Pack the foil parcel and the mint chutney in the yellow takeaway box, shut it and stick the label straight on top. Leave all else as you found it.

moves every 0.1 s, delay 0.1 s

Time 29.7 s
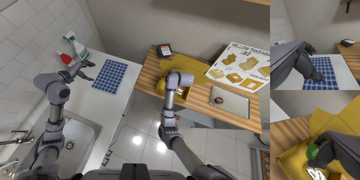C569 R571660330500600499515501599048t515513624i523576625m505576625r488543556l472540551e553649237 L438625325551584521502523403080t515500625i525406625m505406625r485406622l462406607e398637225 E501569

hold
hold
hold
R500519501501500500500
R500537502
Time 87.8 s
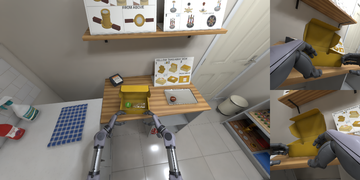C550 R520679323418546533513459590050t515514624i523579625m505579626r486579622l465580609e553659205 L480679323582547533513541410050t515485624i523421625m505420625r486420622l465420610e448659205 E500550

hold
Rr500500499
R503499500 L499498499501501500500t500499500r500501500l500501500
R517491504498500500500 L494486503506502502500i500501500m500501500
R530484509496499500500 L489474508512503504500i500502500m500502500r500502500
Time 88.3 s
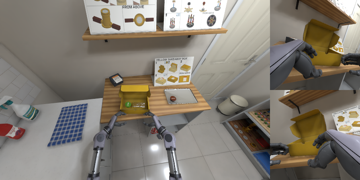C550 R521678323418546533513459590050t515514624i523579625m505579626r486579621l465580609e554659204 L480678322582546533513541410050t515485624i523421625m505420625r486420622l465420610e447659204 E500550

R532483517496499500500 L488468511516505505500t500496500m500501500l500501500
R527484524495499500500 L488467513517505505500t501492499i500504500m500501500r500502500l500502500
R520485531495498500500 L488466515517505505500t501500500i500501500
R518484537495498500500 L489464517518506505500t500497500i500503500m500502500r500502500l500502500
R515485540496499500500 L490464519517506504500t499502500i500501500m500503500
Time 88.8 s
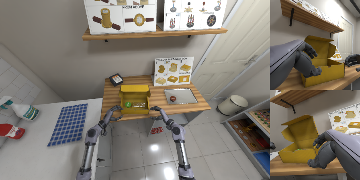C550 R535670333417548527511467594050t515514624i523579625m505579626r486579621l465580609e567657216 L473661328581544539501565424042t516480624i523424625m505422625r487423622l466422610e435658211 E500550

R512485542496499500500 L491464520517505504500t499500500m500501500r500502500
R508485542495499500500 L492465521516505505500t500499500i500501500l500501500
R506484542495499500500 L494466523516505505500t501494500i500503500m500501500r500502500l500502500
R503484542495499499500 L496467525517505505500t500499500i500502500l500501500
R500483541495499499500 L498468526517505505500m500500501r500502500l500502500
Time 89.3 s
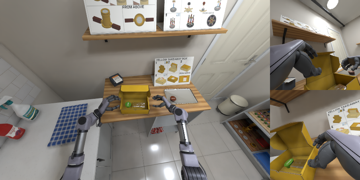C550 R541662355415550520508476597050t515514624i523579625m505579626r486579621l465580609e570648241 L469642340581538544488585449039t515479624i523426625m505424625r487425622l466424610e425652227 E500550

R497481538496500500500 L501469530514505504500t500496499i500503499m500501500
R495481533497500500500 L502471530511504503500t500501500i500501500m500503500
R496488519 L502483518506502502500t500501500i500499500
L501495505502500501500
Li500499500
